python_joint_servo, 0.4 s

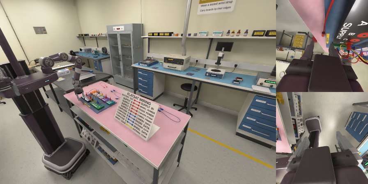R joints 19 -15 36 114 0 45 -19, 309 -273 424, 0 0 -100, 0 -100 0, 94. L joints 75 81 21 106 -81 -42 141, 244 299 68, 58 -42 -70, 57 82 -1, 52. Torso joints 962. Base. Camera 1312 -574 773, -32 82 -47, 94 34 -3
right.servo_j([0.328, -0.262, 0.622, 1.996, 0.000, 0.786, -0.328])
right.gripper.move(0.094)
left.servo_j([1.303, 1.420, 0.362, 1.846, -1.409, -0.741, 2.454])
left.gripper.move(0.052)
torso.move(0.962)
base.move(0.000, 0.000, 0.000)

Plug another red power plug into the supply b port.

left.servo_j([1.269, 1.454, 0.376, 1.813, -1.347, -0.772, 2.442])
left.gripper.move(0.025)
